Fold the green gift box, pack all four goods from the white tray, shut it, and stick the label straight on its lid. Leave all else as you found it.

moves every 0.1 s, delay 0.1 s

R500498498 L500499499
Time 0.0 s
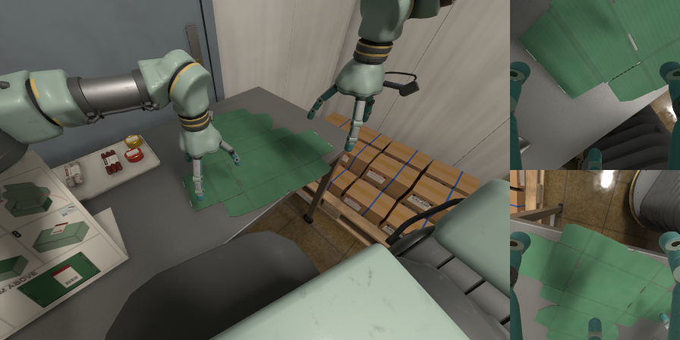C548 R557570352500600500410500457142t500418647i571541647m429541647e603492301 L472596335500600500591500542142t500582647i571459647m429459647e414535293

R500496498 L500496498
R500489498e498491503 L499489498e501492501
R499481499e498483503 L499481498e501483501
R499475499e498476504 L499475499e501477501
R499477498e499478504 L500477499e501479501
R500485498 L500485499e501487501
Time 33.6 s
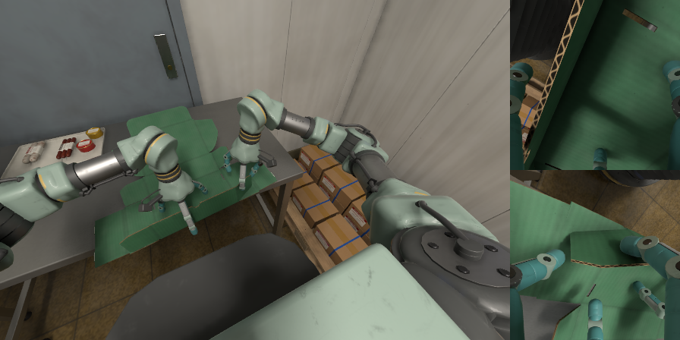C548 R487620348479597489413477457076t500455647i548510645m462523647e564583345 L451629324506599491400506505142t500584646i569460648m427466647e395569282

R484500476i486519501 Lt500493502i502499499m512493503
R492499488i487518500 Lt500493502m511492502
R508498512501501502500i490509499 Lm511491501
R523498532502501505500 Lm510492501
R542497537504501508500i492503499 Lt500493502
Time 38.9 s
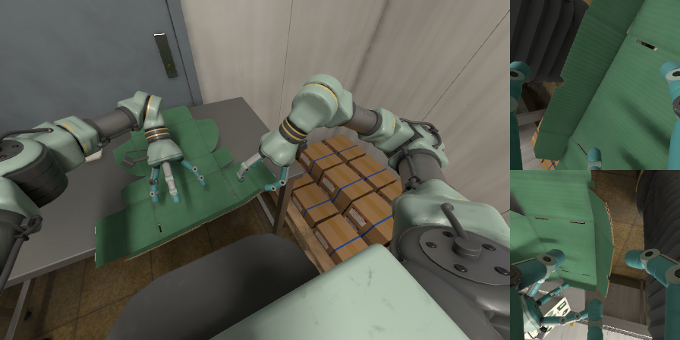C548 R503597331450587494504496400073t500455647i538522646m462523647e596574336 L448610326528574439406533497142t500582646i571459647m430459647e413555295

hold
L497505500508499504500
L493515506522498512500
L490525512536495519500e460513478
L488531517545493523500e456520472
L489533519546493522500
L492532516538494518500
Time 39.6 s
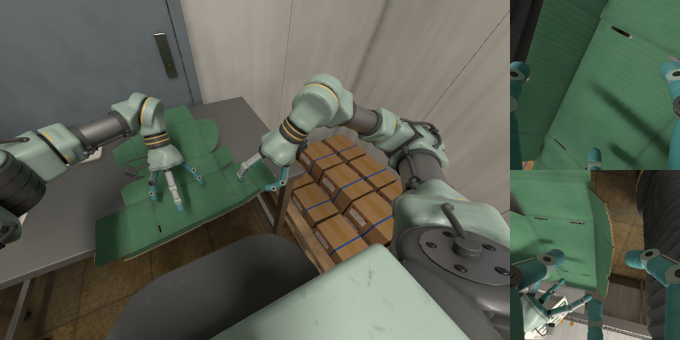C548 R503597331450587494504496400073t500455647i538522646m462523647e596574336 L445619331513595470401514502142t500582646i571459647m430459647e400559287

L496532511527496512500
L499532505
L498527505506500502500
L497518511502504501500
L495511519500508500500
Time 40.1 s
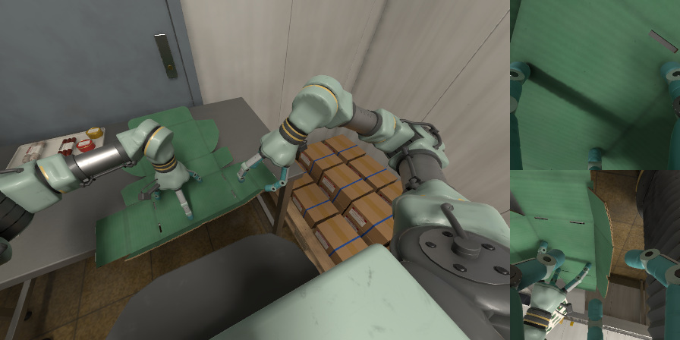C548 R503597332450587494504496400073t500455647i538522646m462523647e596574336 L443631337500600501400500499142t500583646i572458646m430459647e396567284

L495511525499510500500t500498501i498501501
L496510521499510500500m498501500
L501510506i496503502
L505510491t500497501i495503502
L508510480t500496501i494504502
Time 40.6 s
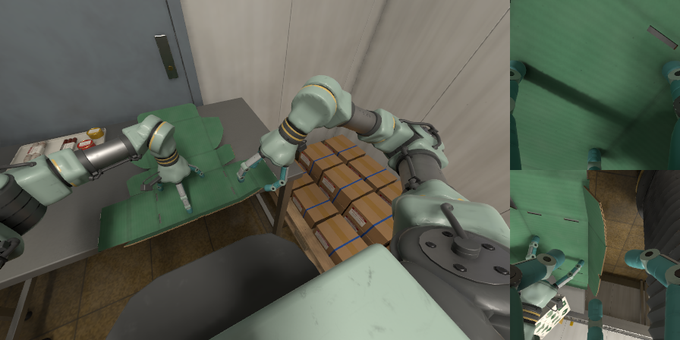C548 R503597332450587494504496400073t500455647i538522646m462523647e596574336 L442631344500600502400500509142t500584646i574457645m429459647e399566287

L511510474
L512510470t500494502i496504502
L511510472m502498500
L507510479500501501500t500494503i497503503
L504510486t500493503m503498501
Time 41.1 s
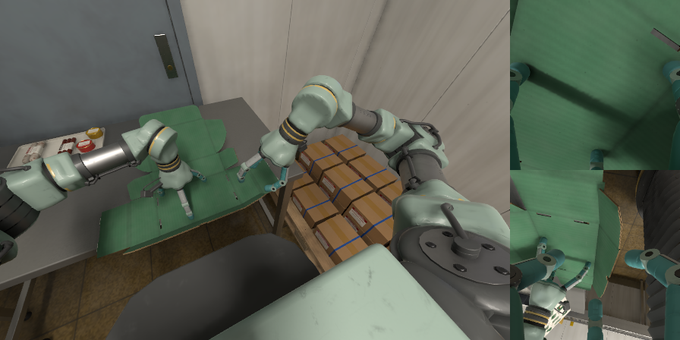C548 R503597332450587494504496400073t500455647i538522646m462523647e596574336 L446631336500600500401500511142t500584645i571458646m427460646e397566285

Li497504503m503498501
L501511493t500493503i497504502m504498501
hold
R498499497 L501509493
R486502485500501499500 L501498493m505498501
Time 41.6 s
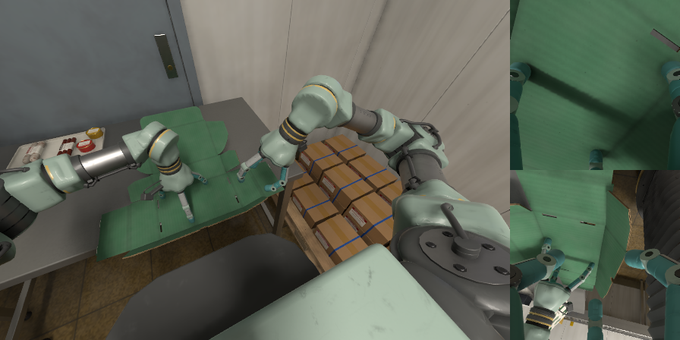C548 R503597332450587494504496400073t500455647i538522646m462523647e596574336 L446631335500600500401500511142t500583646i570459647m427459646e397566285

R471506470500501498500 L500484493499500499500t500492502
R459510458500499497500 L500476491486500494500i498504501
R455513453500496497500 L499471489470499487500t500496501i500502500
R461517460500495498500 L501473487458499481500t500504499i502498499m499501500
R471525471 L503476486454499479500t500506499m498501500
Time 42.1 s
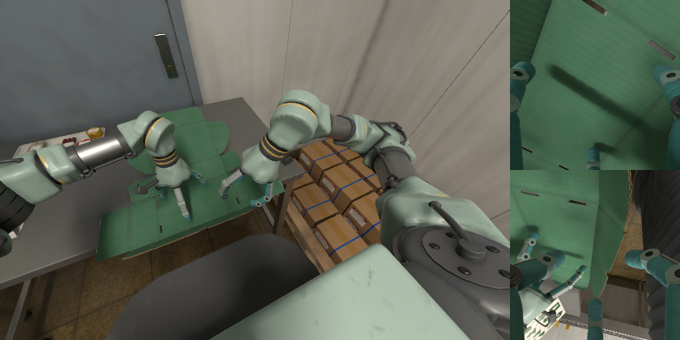C548 R490601318453588493506496400073t500455647i538522646m462523647e578579343 L447624331509597476401512509142t500577648i569462648m431458647e401561288

R481531483500499499500 L504479486456499479500t500505498i502497499m498501500
R486540496500502500500 L504489489464499482500m499501500
R488546508500506501500 L504503492473498486500
R491539511 L502515495484499491500
R495525509501505501500 L501521496
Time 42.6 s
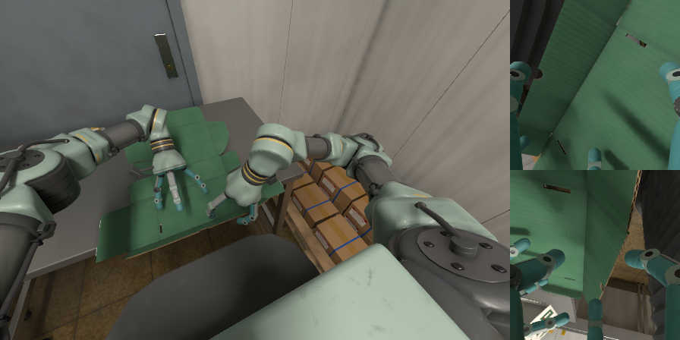C548 R483617316453588494504495400073t500455647i538522646m462523647e573589340 L448621326530570435407536496142t500582646i571459647m429459647e418562296

L500517497
R499502500 L500510497500500500500
R499499499500500500500
Lm498502500
Lt500501500m497503499
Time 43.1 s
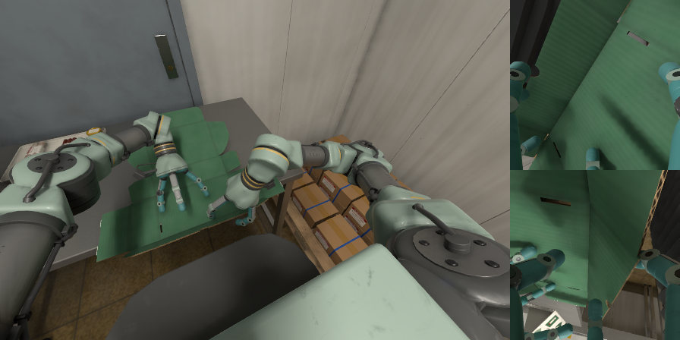C548 R483619318452588495502496400073t500455647i538522646m462523647e574591340 L448623327530569434407535493142t500581647i571459647m432456647e421564298

R499499500 Lt500502500m496504499
Lm495504499
hold
R498499500 Lm494505500
Lm493505500
Lm492505499
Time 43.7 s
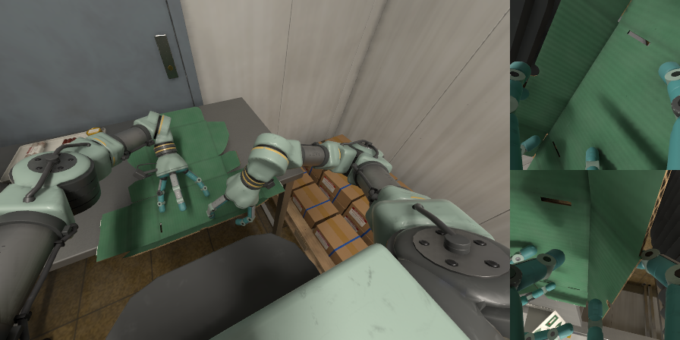C548 R482619318452588495502495400073t500455647i538522646m462523647e573591340 L448623327531569435407535493142t500581647i571459647m432457648e421564298

Lt500502499m492506498
Lm491506497
Lt500502499m490506497
Lm490507498
R498497503500503498500 Lt500502500m490507498
R495490512498509493500
R491485522496516489500 Lm489507497
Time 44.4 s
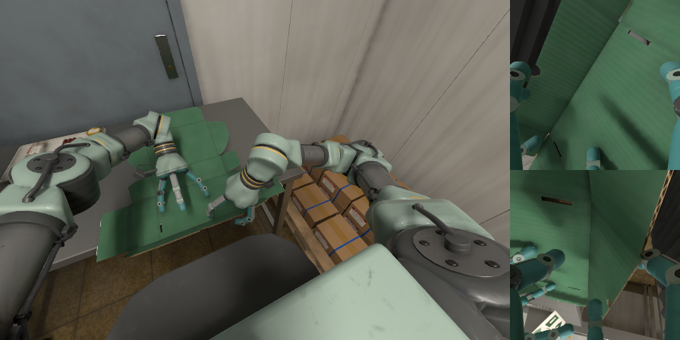C548 R482619319454589496499495400073t500455647i538522646m462523647e572590341 L448623327531569435407535493142t500582647i571459647m431458647e420564299

R489485530495520486500
R488488533493520487500 L498510496m488506496
R491494534491519490500 Lt500501499
R493497530490515494500 L498511495502502500500m488506496
R496499520493510497500i496497500 L499513493508502503500m487506496
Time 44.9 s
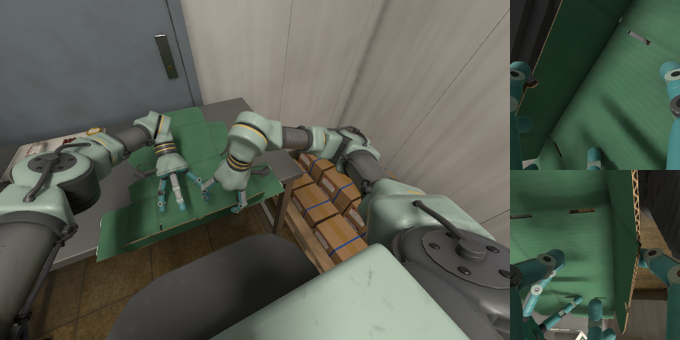C548 R479615330467594497475488404076t500455647i542525647m462523647e563583346 L448623327531569434407536494142t500582647i571459647m431458647e421564299

R498499511496505499500i495495500 L500514491515502506500m487507496
Ri495494499 L501516489521502509500e452509476
Ri494493499 L502518489525501511500
Ri493493499 L502519489527501512500m488508497
R500499501500500500500i493493499 L502519490528500512500t500503499
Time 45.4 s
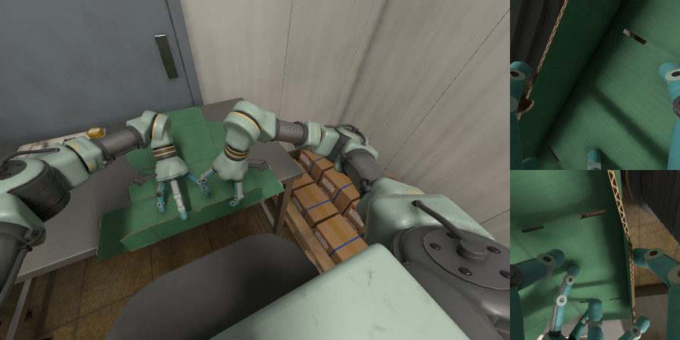C547 R478615334468595495468484407076t500455647i542525647m462523647e562583346 L449625325521585452403526503142t500581647i571459647m429458646e403564290

R507501502497509499500i493493499 L502520490528500512500
R515504503494520498500 L502520490526500512500t500504499
R524506503490530498500i494496499 L502517491519500508500m495507499
R528507503488535498500i497498499 L501513494511500504500m498506500
R530507503487536498500i499500500 Lm501504501
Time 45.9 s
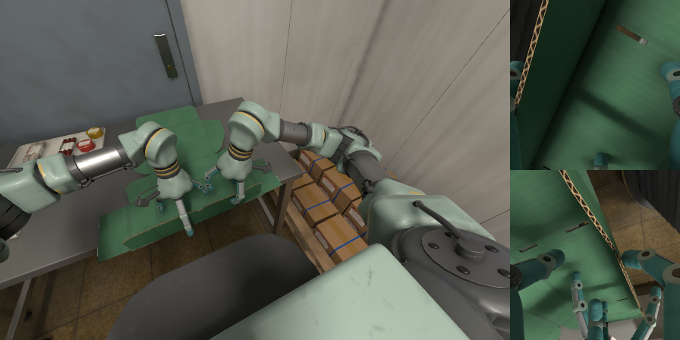C548 R484617335468595495445477419069t500455647i535518646m462523647e568586344 L450629322505599487401506511142t500584646i573458646m418466644e395565283

R529507503487536497500i503503501 Li497502501m503502502
R531506504488534497500i504504501 Lt500499500m505501502
R535506506490531497500 Lt500498500m506501503
R540504509493522498500i502502500e537507483 Li497502501m508500503
R543502511 Lt500497501i497502502m509500504
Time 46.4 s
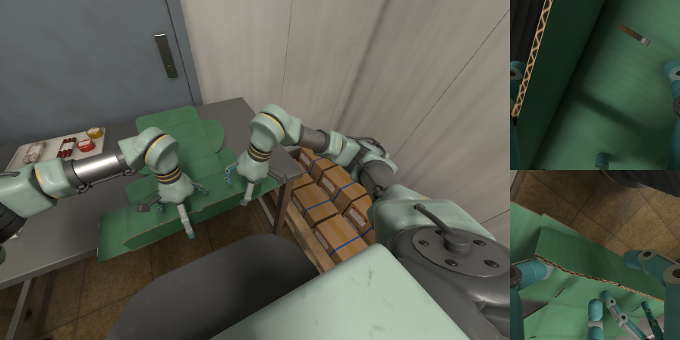C548 R496619337469595494417470453072t500455647i538522647m462523647e580590338 L450629322504599488401506510142t500584645i572458646m419465644e395565283

R535500509498505499500 Lm510500504
Li497502502m511500504
R508499502 Lt500497502m513500505
R501499500 Lt500496502i496502502m514500505
Lm514500505
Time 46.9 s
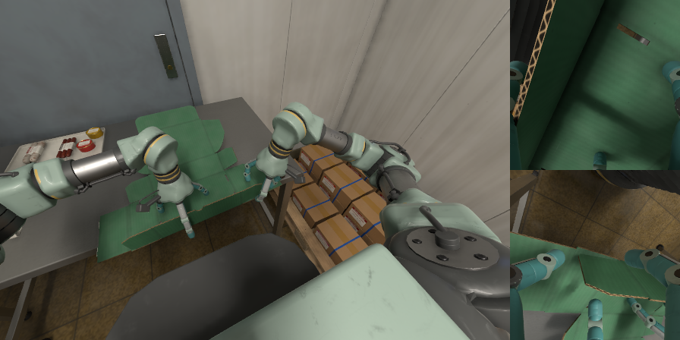C548 R506619340469595494414469460073t500455647i538522647m462523647e589590334 L450629322505599489401506510142t500584646i572459646m423462645e394565283

Lt500496502m514499505
Lm515499505
R498499504500499500500 Li497502502m516499504
R494499518501497500500 Lt500496501m516499504
R488499530501495499500
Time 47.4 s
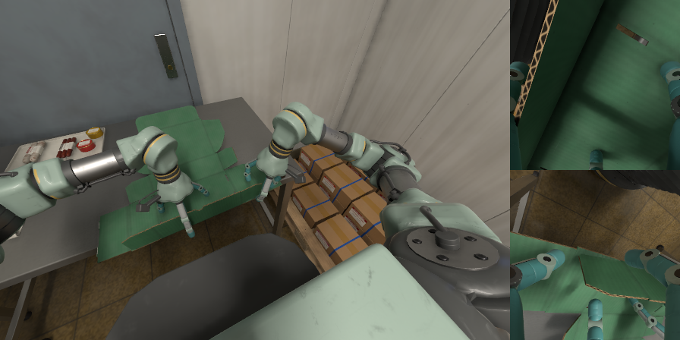C548 R506619341469595494414469459073t500455647i539522647m462523647e588589335 L450629323505599489401506509142t500583647i571459647m429458646e394565283

R481498538501495498500
R474497536
R466497530501498497500
R460497520500500496500 Lm512503504
R456498507499500495500 Lt500495502
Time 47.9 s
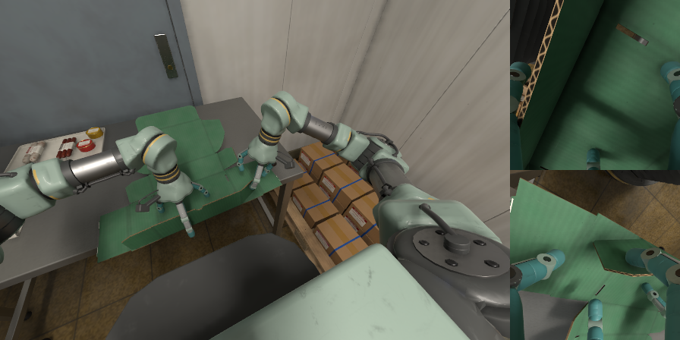C548 R498619353472596492416472455075t500455647i541522647m462523647e576586341 L450629323505599489401506509142t500583646i570460647m431456646e394566282

R455499495497501494500 L500508496m510504504
R459500481497500494500i497501500 Li499501500m510505504
R465500473497500494500i497502500 L500508495498502499500i500501500
R475501468498500495500 L500508494498503499500m510505504
R484500470499500496500i499502500 Lm509506504
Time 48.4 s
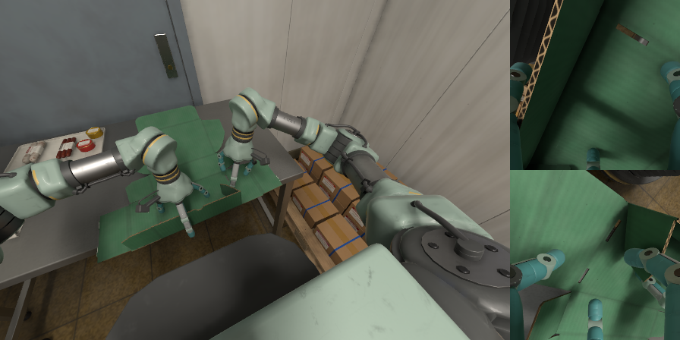C548 R483619349480597489414477455072t500455647i538522647m462523647e559584345 L450629322505599490401506510142t500583646i570459647m430457647e394566282

R492500479 L500508494497503499500i500501500
R501499495500500500500 L500508494497503499500t500494502
R513498520501501503500i501501500 L500508494497503499500
R528498535502501506500i502501500 L500507494t500493503m512504504
R546497537504500508500 L500507494497502499500m513504504
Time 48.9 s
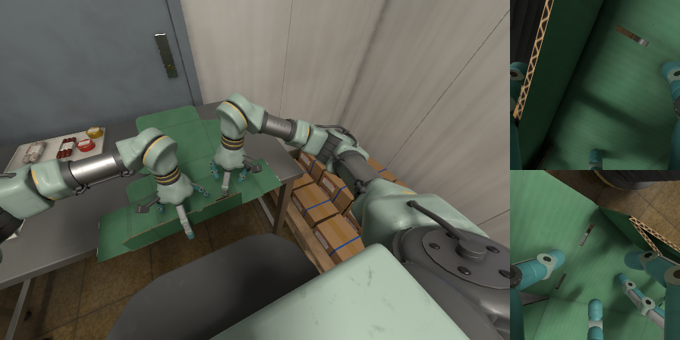C548 R482619346481597489413478456072t500455647i537523647m462523647e561584345 L450629322504599490401505513142t500583646i571459646m427459646e394565282

R559497531505500508500i502500500
R568497527i501499500 Lm514504504
R562498523503500503500 Lt500493502i500502501m515503504
R543498516 L500507495
R521499508 Lt500492502
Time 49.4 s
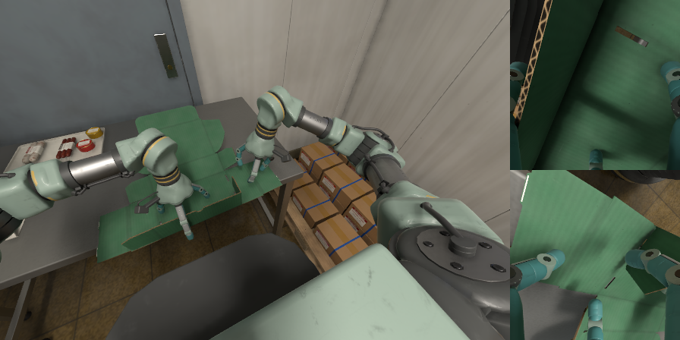C548 R504619359472596494415472455073t500455647i539523647m462523647e584583339 L450629321504599490401505513142t500583646i571459646m427460646e394565282

R506499502 Lm515503505
hold
Lt500492503
R500498499500499500500t500498500i502501500m498501500 Li498502501
R504493492504483502500t500489500i509505500m490505500
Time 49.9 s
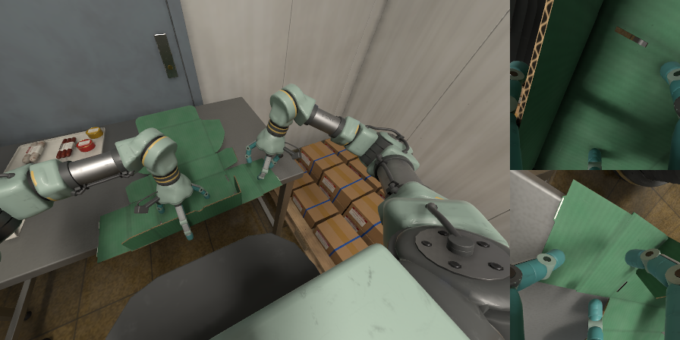C548 R507619360472596494415473454074t500455647i539523647m461523647e586583339 L450629321504599490401506513142t500582646i572459647m429459647e394565282

R508486484509463505500t500481500i516509500m483509500
R513480476513445507500t500477500i521512500m479512500
R515477473515436509500t500474500i523513500m477513500e522482494
R516477474516433509500t500484500i517510499m483510499
R517479476518432511500 Lt500492503
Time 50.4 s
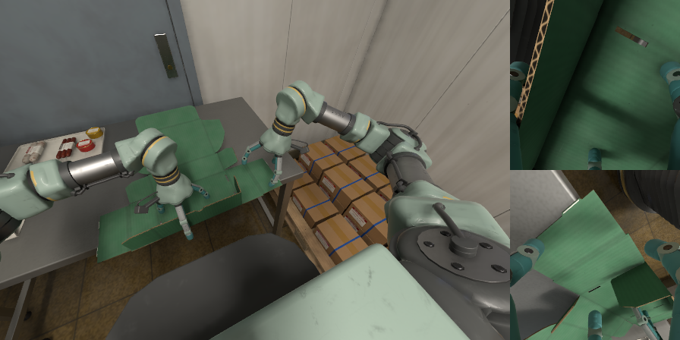C548 R511613354470595490455477414136t500423648i565538647m434538647e593577337 L450629321504599490401506513142t500582646i571459647m430459647e394565282

R520484487522435515500t500495499
R523491498525438520500t500497499
R525497512526443525500 Lm513504504
R526502520527447528500t500501500
R526504525526451529500 Lm512504504
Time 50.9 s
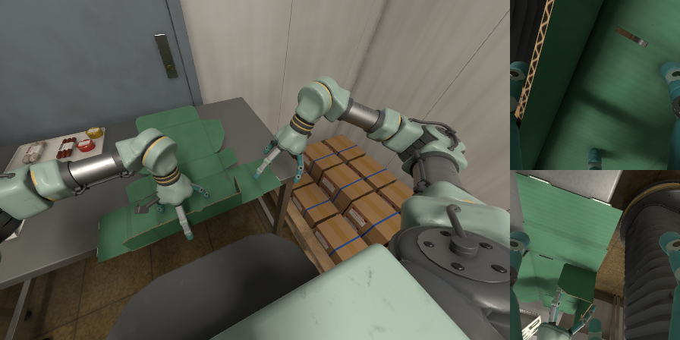C548 R519609352457589488539507408142t500418647i570541646m429541646e608572328 L450629321504599490401505513142t500582647i571459647m429459647e394565282

R525506525525455529500 Li499501500
R523506525525457528500
R519509523528459528500
R516512521533461528500
R508519516541466530500 Li501500500
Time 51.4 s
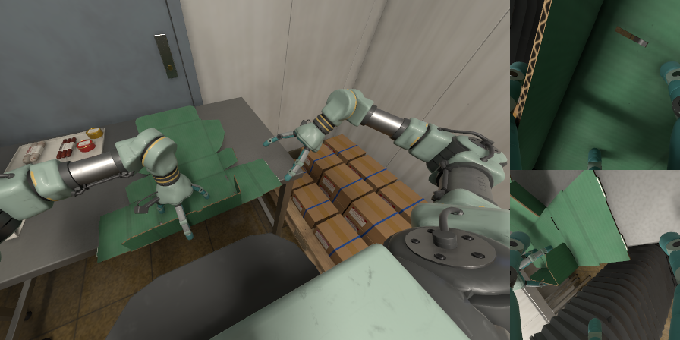C548 R528611361433572482571554455142t500418647i571541646m429541646e615574320 L450629321504599490401505513142t500582647i570460647m429459647e393565282

R500525511548471533500
R494532505552477534500
R492537501552481533500e502548473
R490536497546485529500e493561472 Li499501501
R486525494532491520500 Lt500493502
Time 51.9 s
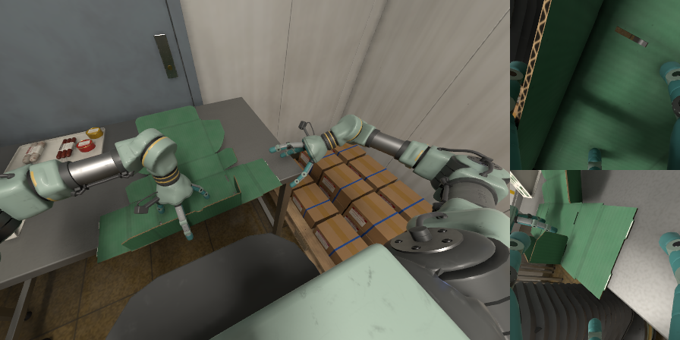C548 R526622365411546491542587525142t500418647i571541646m429541646e618587312 L450629321504599490401505513142t500582647i572459646m429459647e393565282

R481512491
R477501490 Lm511504504
R476491490502499501500 Li498502501
R482473494499498501500
R486457502495497501500
